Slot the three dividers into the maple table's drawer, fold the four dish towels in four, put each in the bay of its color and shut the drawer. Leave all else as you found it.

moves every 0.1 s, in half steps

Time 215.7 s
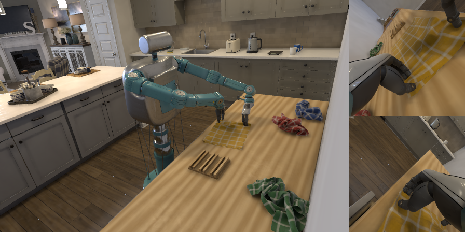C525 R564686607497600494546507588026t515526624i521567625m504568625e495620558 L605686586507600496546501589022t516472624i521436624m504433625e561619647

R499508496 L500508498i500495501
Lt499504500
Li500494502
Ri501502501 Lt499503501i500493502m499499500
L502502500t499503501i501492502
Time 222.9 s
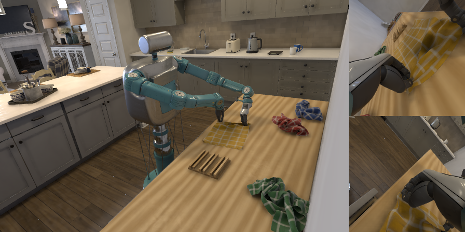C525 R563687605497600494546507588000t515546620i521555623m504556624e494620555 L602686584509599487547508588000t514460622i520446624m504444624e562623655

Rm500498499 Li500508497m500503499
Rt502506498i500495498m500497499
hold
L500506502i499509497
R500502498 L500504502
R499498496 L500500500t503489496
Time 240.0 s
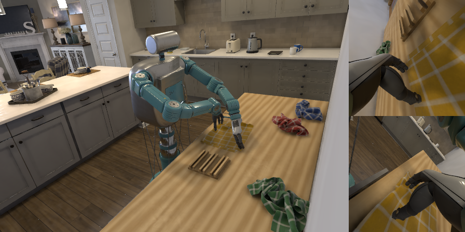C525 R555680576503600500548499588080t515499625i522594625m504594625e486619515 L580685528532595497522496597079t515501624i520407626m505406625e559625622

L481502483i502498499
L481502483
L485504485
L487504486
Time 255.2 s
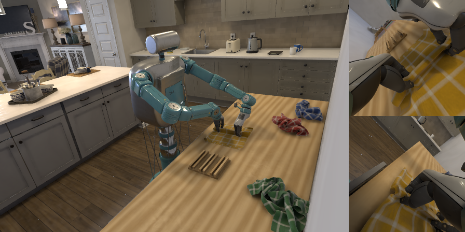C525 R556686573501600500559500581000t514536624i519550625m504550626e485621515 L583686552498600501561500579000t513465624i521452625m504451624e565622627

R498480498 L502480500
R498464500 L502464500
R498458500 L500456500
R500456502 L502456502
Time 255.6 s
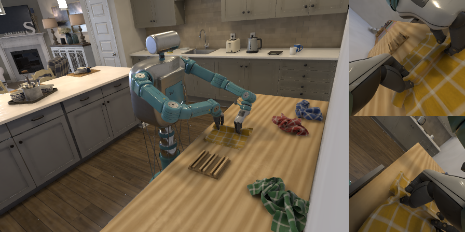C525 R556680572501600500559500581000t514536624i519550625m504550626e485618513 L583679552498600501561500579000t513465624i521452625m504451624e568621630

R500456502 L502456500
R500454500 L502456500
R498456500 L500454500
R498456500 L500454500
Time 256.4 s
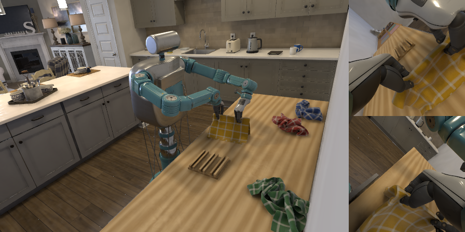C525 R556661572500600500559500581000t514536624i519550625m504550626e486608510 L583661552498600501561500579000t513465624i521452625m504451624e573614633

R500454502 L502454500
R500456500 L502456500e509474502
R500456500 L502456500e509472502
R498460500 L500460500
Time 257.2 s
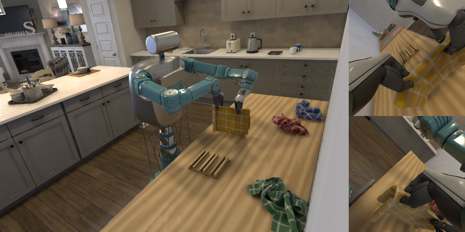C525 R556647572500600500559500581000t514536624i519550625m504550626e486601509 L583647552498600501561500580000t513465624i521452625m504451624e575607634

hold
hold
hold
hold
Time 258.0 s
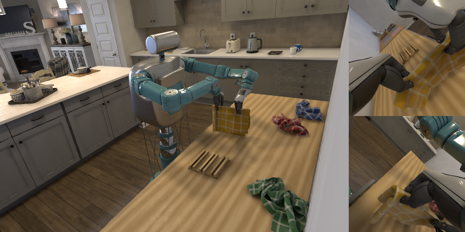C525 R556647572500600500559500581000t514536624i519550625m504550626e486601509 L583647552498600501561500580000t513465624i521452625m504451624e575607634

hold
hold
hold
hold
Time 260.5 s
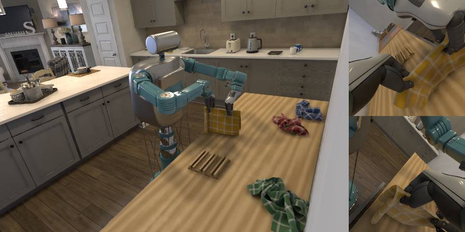C525 R542651577500600500558500581000t514536624i519550625m504550626e481603505 L569651558500600500559500581000t513465624i521452625m504451624e577614644

R463514507 L463512511500498500500
R465516500502500500500 L466516504500498500500
R469516496 L469518496502498498500
R471518485504500499500 L471520487
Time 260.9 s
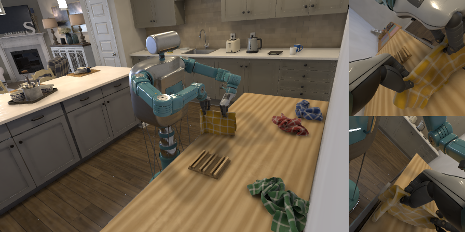C525 R536654578500600501558499581000t514536624i519550625m504550626e476604503 L563654559500600501558499582000t513465624i521452625m504451624e577616646

R474522479504500497500 L474522481502500498500
R477524474506500497500 L477524474504500497500
R479526474507500497500 L480526471506500497500
R478528472507500495500 L480526471506500497500
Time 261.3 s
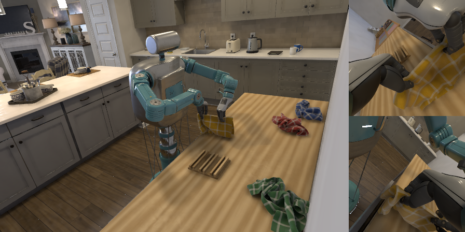C525 R530660572503600506558494581000t514536624i519550625m504550626e467608499 L558660553502600504558495582000t513465624i521452625m504451624e575618641

R478528472507500495500 L480528471506500497500e485498466
R480530471509500494500 L481530473505500495500
R480530471511500494500 L483530473507500495500
R480532471511500492500 L483530473507500495500
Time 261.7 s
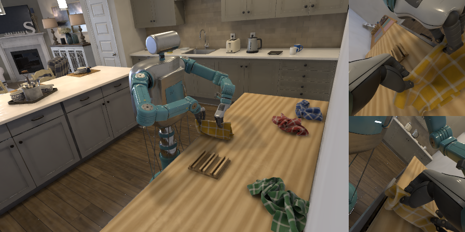C525 R526666566508599512558485580000t514536624i519550625m504550626e455612497 L553666547506599509557489581000t513465624i521452625m504451624e571618633

R481532473511500492500 L483530473507500493500
R481534475511500494500 L483532475507500495500
R483534475511500494500 L483534475507500495500
R483534475511500492500 L483534475507500495500
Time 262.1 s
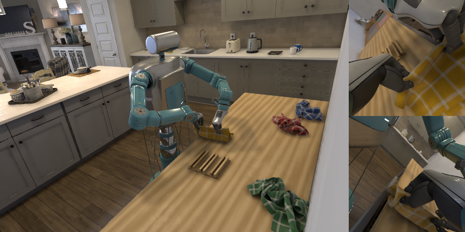C525 R523672562513597519557477579000t514536624i519550625m504550626e445615496 L550672543509599514557483581000t513465624i521452625m504451624e565619625

R483536475513500491500 L483534477509500492500
R481536477513500491500 L484536479509500492500e470492461
R483536477513500491500 L484536479507500495500e470486461
R486536478511500492500 L486532478507500495500
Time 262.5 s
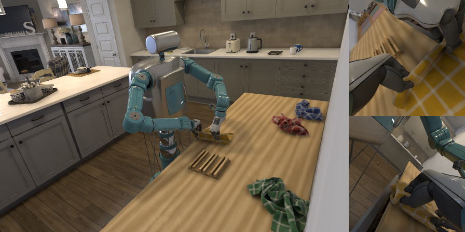C525 R519680556520594529555465576000t514536624i519550625m504550626e437620498 L546680538514597521556475579000t513465624i521452625m504451624e559618616

R486534480511500492500 L488530480507500495500
R490526488507500495500 L491526485505500495500
R495516493504500497500 L495516493
R495512497 L500510498502500498500
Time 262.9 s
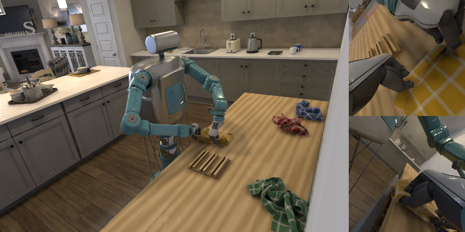C525 R518684554523591533553459574000t513536624i519551625m504550626e433624500 L545684535517596524555471578000t513465625i521452625m504451624e552618611

hold
R500506498500500500500
R500504500
hold
hold
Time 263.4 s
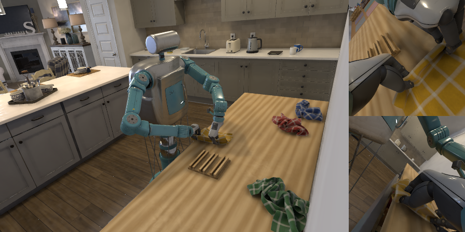C525 R517685554524591534553459574000t514536624i519550625m504550626e432625501 L544685535517595525555470578000t513465625i521452625m504451624e551618610

R500502500t503518494 L504500499m501504498
R500500500t503510496i501494498m500499498 L504498499t503489496i500504498m501498500
R500498500t502497499i502509501m500511500 L504498499t502502499i500489501m500489500
Rt501487500i502519500m500516500 L502496500t502512500i500479500m500484500
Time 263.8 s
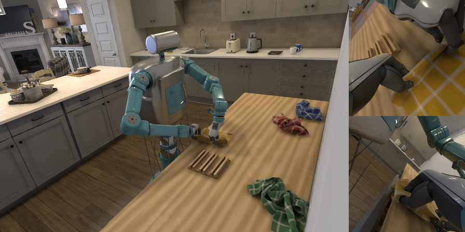C525 R517684554523591534553459574004t515536623i521554626m504556625e432624500 L545684535517595524555470578004t514465624i521447625m504445624e551618610

Rt501485500i501519500m500520500 Lt501515500i499480500m500481500
Rt500488501i500514499m500513500 L500498500t500512501i500485500m500487501
R500498502t500495501m500506500 Lt500504500i500494500
hold
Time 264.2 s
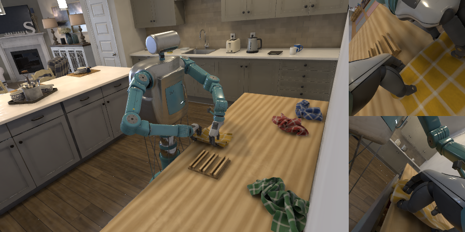C525 R517684554523591534553459574033t515523624i521571625m504571625e432624500 L545684535517595524555470578034t515478624i521429625m504429625e551618610

R500500500t500498500
hold
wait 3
R500496498 L500496498
R497492494 L497490496
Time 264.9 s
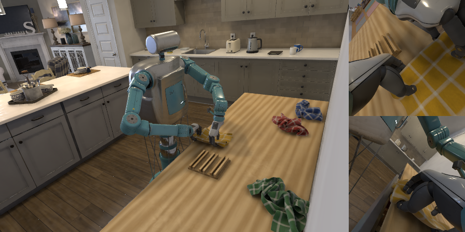C525 R517684554523591533553459574034t515522624i521572625m504571625e432624500 L545684535517595524555470578034t515478624i521429625m504429625e551617610

R494482491 L495482495
R491476487t500501500 L495476493
R491470485 L494472491
R491468483498498502500e490472490 L494468491498500502500
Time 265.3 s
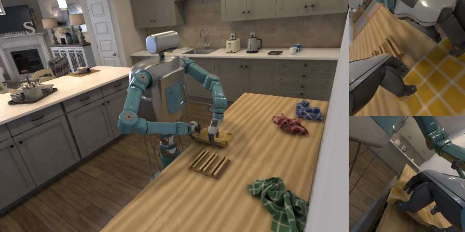C525 R515678551523591533553459574034t515522624i521572625m504571625e430621499 L544678533517596524555470578034t515478624i521428625m504429625e551615609

R494462481493498505500e495462485 L497460496493500505500
R498456480489500508500 L502456502489500506500e537482523
R504452477484502511500 L510454510485500509500e549478535
R509450474482504512500 L516450517484498511500e554486549
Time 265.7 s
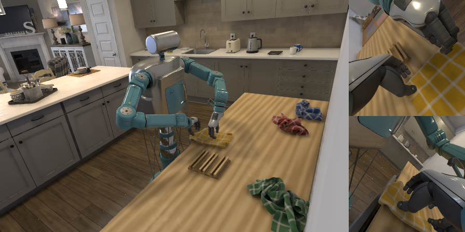C525 R515669546517595524556470577034t515523624i521572625m504571625e429613496 L544669534512598516556480580034t515478624i521428625m504429625e558611613

R514452469482508512500 L526454530481492510500e561494564
R520458466483514509500 L538458540483486507500
R525466463487522507500 L552466549484480503500
R527474460488526502500 L560474558485474499500
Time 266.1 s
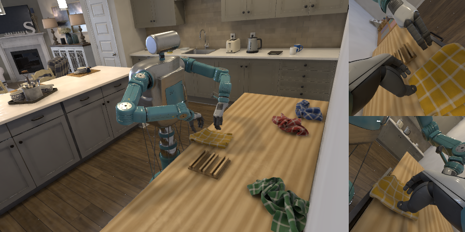C525 R519660538513598512567482572034t515523624i521572625m504571625e431606494 L553660542507600504547493588034t515478624i521428625m504429625e571610629

R529478460490530500500 L567480563487472498500
R531480459491532498500 L569482562489470498500
R531480458491532498500 L569482564489470496500
R530480456491532498500 L569482564489470496500
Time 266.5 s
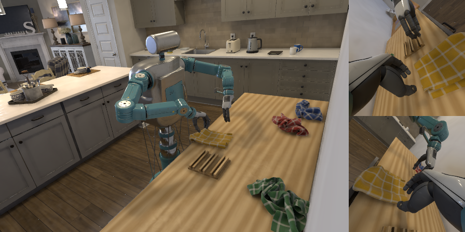C525 R526656528516599502582486556034t515523624i521572625m504571625e431604494 L568656556510599497526501597034t515478624i521428625m504429625e580610649

R531480458491532498500 L569480564487468496500
R531482459492532500500 L569480562487468496500
R531480459492532500500 L567482561489470496500
R529482462493530497500 L561484555491474496500
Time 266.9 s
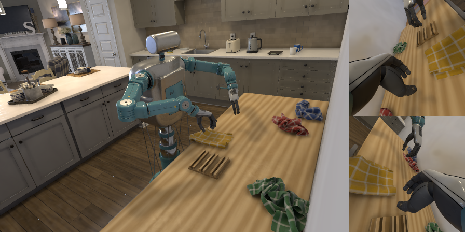C525 R532652519516598493592488536034t515523624i521572625m504571625e434602493 L583652568514599490503510599034t515478624i521428625m504429625e582610667

R521488472493522497500 L547488542493480497500
R513492481496514499500 L528492527495488497500
R506496491 L512498512498494498500
hold
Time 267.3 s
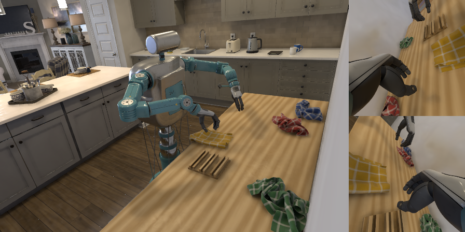C525 R535651515516598489595488528034t515523624i521572625m504571625e435602493 L588651573516598488495513599034t515478624i521428625m504429625e582610675

hold
hold
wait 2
B500503500
B502511500
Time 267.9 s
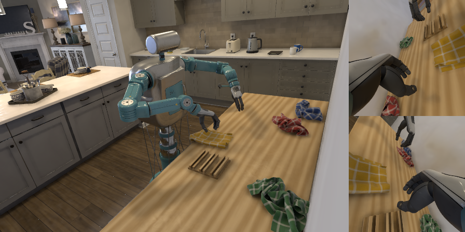C525 R535651516516598489595488528034t515523624i521572625m504571625e436602494 L588651574516598488495512599034t515478624i521428625m504429625e582610675

B506523500
B509535499
B511544499
B513552499
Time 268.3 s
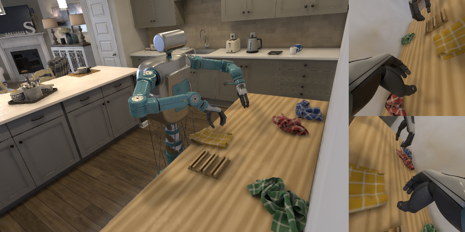C525 R548651527516598489595488528034t515523624i521572625m504571625e446602503 L601651585516598488496513599034t515478624i521428625m504429625e593610684

B514558499
B515561499
B515561500
B514559500
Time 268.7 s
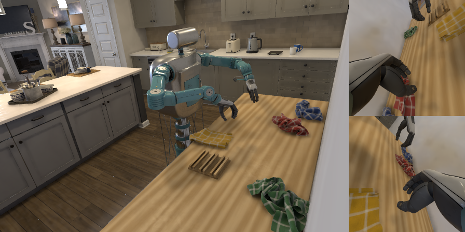C525 R569651545516598489595488528034t515523624i521572625m504571625e467602521 L622651603516598488496513599034t515478624i521428625m504429625e613610702

B513554499
B512548499
B510539499
B507529500
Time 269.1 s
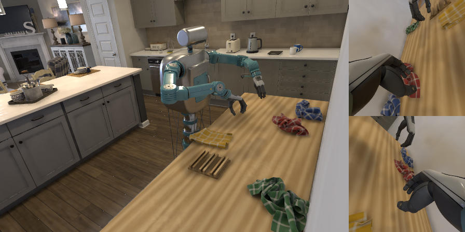C525 R584651559516598489595488528034t515523624i521572625m504571625e483602536 L638651616516598488496513599034t515478624i521428625m504429625e630610716

B504518500
hold
hold
L499500496t500501500m500499500 B500500500
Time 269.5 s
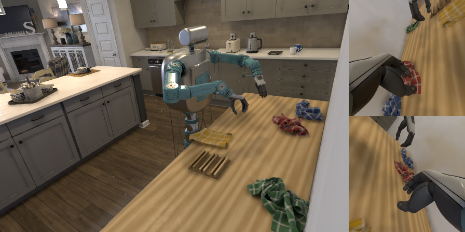C525 R586651561516598489595488528034t515523624i521572625m504571625e487602539 L640651618516598488496513599034t515478624i521428625m504429625e634610720

L507508495500496502500t500502500i500499500m500498500
L517520493501490504500
L529534480501482508500i500499500
L537546469504474509500
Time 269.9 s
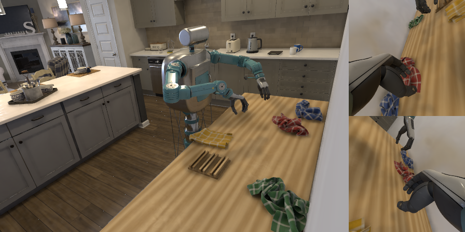C525 R586651561516598489595488528034t515523624i521572625m504571625e487602539 L644656615513599491486511598037t515479624i521428625m504427625e634612717

L546556463504470511500
L550560464504470511500
L550560464502470510500
L546558465502470510500
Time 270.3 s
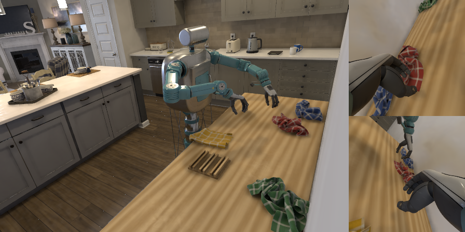C525 R586651561516598489595488528034t515523624i521572625m504571625e487602539 L654668607506600496464506593037t515479624i521427625m504427625e632617705

L539554470501474508500
L532550476501480506500
L523546483501486504500
L514542489500492502500
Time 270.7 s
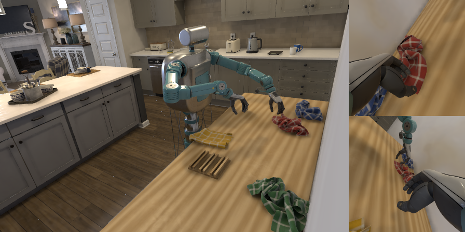C525 R586651561516598489595488528034t515523624i521572625m504571625e487602539 L660679602501600497452503588037t515479624i521427625m504427625e628621695

L507536495
L504532497
L504524499
L502516500
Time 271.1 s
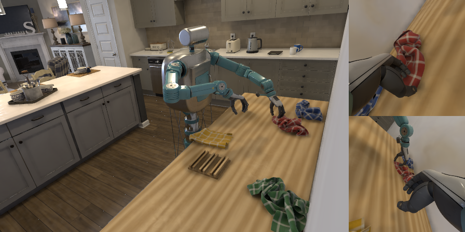C525 R586651561516598489595488528034t515523624i521572625m504571625e487602539 L661685602501600497451503587037t515479624i521427625m504427625e626624692

hold
L500502500
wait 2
L500502500
L500504500
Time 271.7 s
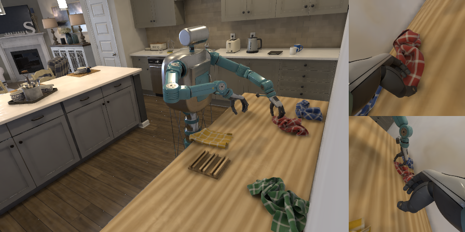C525 R586651561516598489595488528034t515523624i521572625m504571625e487602539 L661686602501600497451503587037t515479624i521427625m504427625e626624692

L500506500
L500506500
L500504500
L500506500
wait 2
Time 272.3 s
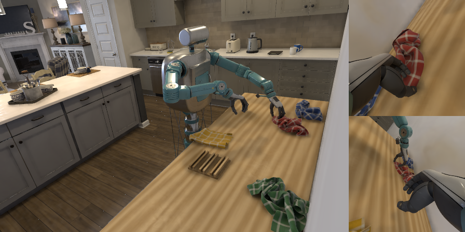C525 R586651561516598489595488528034t515523624i521572625m504571625e487602539 L661686602501600497451503587037t515480624i521427625m504427625e626625691

Lt500495500i500505500m500505500
hold
Li500505500m500505500
Lt501495500i500505500m500505500
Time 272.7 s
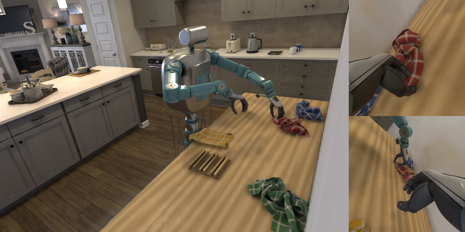C525 R586650561516598489595488528034t515523624i521572625m504571625e487602539 L661686602501600498451503587031t514478624i521433625m504432625e626625691

Li500505500m500505500
Lt501495500i500505500m500505500
Lt501494500i500506500m500505500
Lt501494500i500506500m500505500
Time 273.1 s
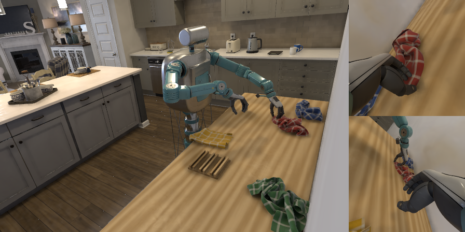C525 R586650561516598489595488528034t515523624i521572625m504571625e487602539 L661686602501600498451503587022t515476625i521439626m504439626e626625691

Lt500493500i500506500m500505500
L502504500t500493500i500506500m500505500
Lt500492500i500506500m500506500
Lt500492499i500506499m500506499
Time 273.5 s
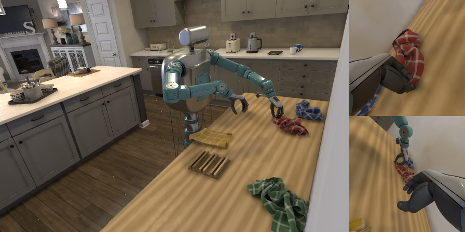C525 R586651561516598489595488528034t515523624i521572625m504571625e487602539 L661686602501600498451503587010t515470625i521446626m504445626e626625691

L500506502t500492499i500507499m500506500
Lt500492499i500506499m500505500
Lm500505500
Lt500494499m500505499
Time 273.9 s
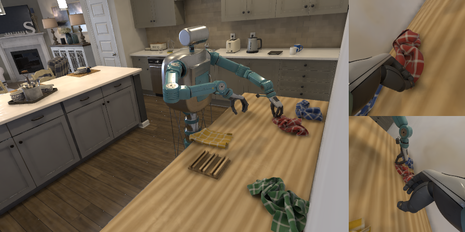C525 R586651561516598489595488528034t515523624i521572625m504571625e487602539 L661686602501600497451503587000t515464625i521452625m504450626e626625691

Lt500493499m500501499
L500508502
Lt500493500
Lt500493500
Lt500492499
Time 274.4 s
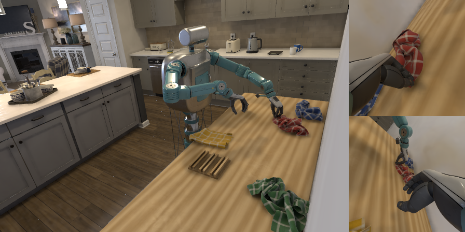C525 R586650561516598489595488528034t515523624i521572625m504571625e487602539 L661686602501600497451503587000t515461626i522451625m504450625e626625691

hold
Lt501489496i499507497m500503499
L502506502t502483494i498511496m500505498
Lt502480492i498513494m501506497
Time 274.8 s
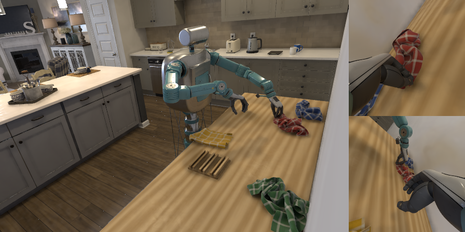C525 R586651561516598489595488528034t515523624i521572625m504571625e487602539 L661686602501600497451503587000t514457625i521450625m504452624e626625691

hold
L500506502
Lt503483493
hold
L500506500
hold
L500508500
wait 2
L498506500
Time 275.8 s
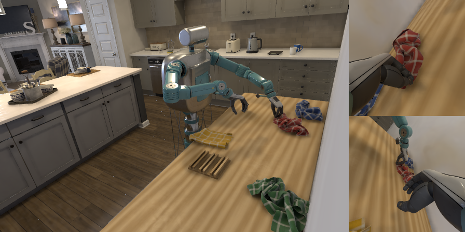C525 R586650561516598489595488528034t515523624i521572625m504571625e487602539 L661686602501600497451503587000t515456624i522451625m505453624e626625691

hold
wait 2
L500502500
L500498500
L500488500
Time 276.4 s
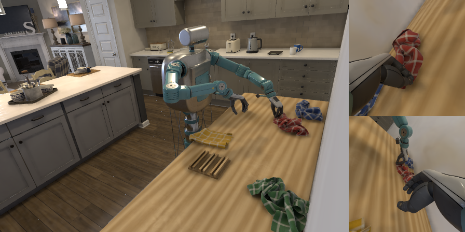C525 R586651561516598489595488528034t515523624i521572625m504571625e487602539 L661686602501600497451503587000t515456624i522451625m505453624e626625691

L500478502
L500474500
L500474500
L500480500502498500500
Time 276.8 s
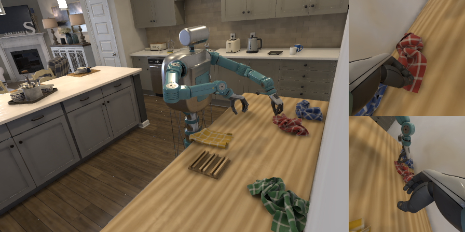C525 R586651561516598489595488528034t515523624i521572625m504571625e487602539 L661681602501600497451503587000t515456624i522451625m505453624e627623693

L500488500t501493497i498504498m499499500
L500496498500500500500
Lt501492497i498506498
L500500500t502489496i499508497m500501499
